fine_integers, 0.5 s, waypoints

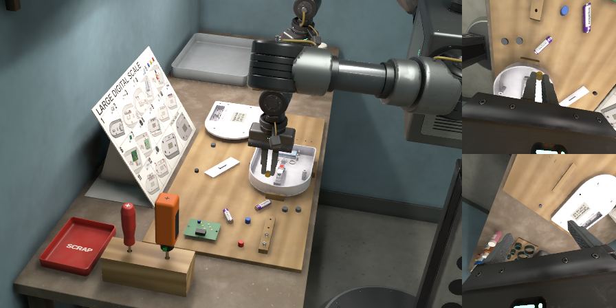R 450 -291 199, 11 -9 -99, 64 77 0, 110. L 447 155 97, 0 0 -100, 100 -1 0, 12. Base. Camera 311 1420 936, 16 -83 -53, -98 -21 5
44987,-29088,19916,10254,28289,-714,11000,44681,15478,9694,-22353,-22039,-70,1231,0,0,0

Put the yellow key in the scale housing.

44994,-29142,19870,10257,28295,-702,11000,42664,1566,8757,-22371,-22032,-48,0,-4,0,3
